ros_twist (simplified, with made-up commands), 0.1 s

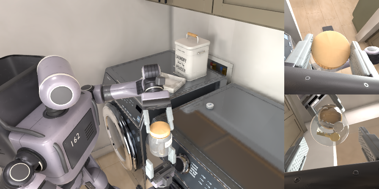R 489 -36 149, 1 -1 100, -63 -78 0, 94. L 486 -30 285, 30 -76 -58, -93 -36 0, 67. Camera 614 -565 768, -27 80 -54, 96 27 -7

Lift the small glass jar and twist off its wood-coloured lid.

right_twist: {linear: {x: -0.009, y: 0.009, z: 0.095}, angular: {x: 0.00, y: 0.00, z: 0.00}}
right_gripper: {position: 0.094}
left_twist: {linear: {x: 0.000, y: 0.000, z: 0.000}, angular: {x: 0.00, y: 0.00, z: 0.00}}
left_gripper: {position: 0.057}
